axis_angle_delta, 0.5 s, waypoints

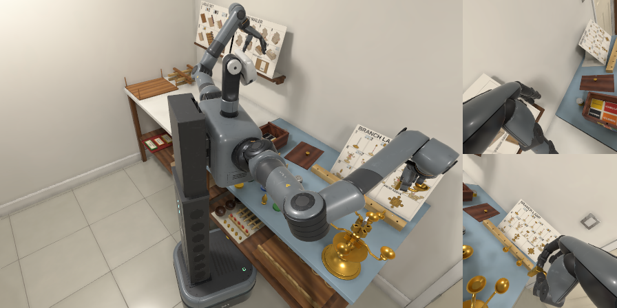R 478 -439 390, 2 1 -100, 88 47 2, 0, tips 17 35 107, 25 55 110, 6 45 64, -13 42 57. L 398 549 496, 1 0 -100, -98 20 -1, 96, tips 17 13 122, 29 -106 123, 6 -107 125, -18 -107 121. Base. Camera -264 -772 966, 31 71 -63, 93 -36 5

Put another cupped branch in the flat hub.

right position: -5.2 -2.9 -11.2; rotation: 0.00 0.01 1.00 24.3; thumb: 0.4 1.7 -1.0; index: -0.1 -1.9 -1.4; middle: 0.0 0.0 0.0; ring: 0.0 -0.1 0.0
left position: 0.0 0.0 0.0; rotation: -0.22 -0.97 0.14 0.2; thumb: 0.0 0.0 0.0
base: 0.0 0.0 0.1
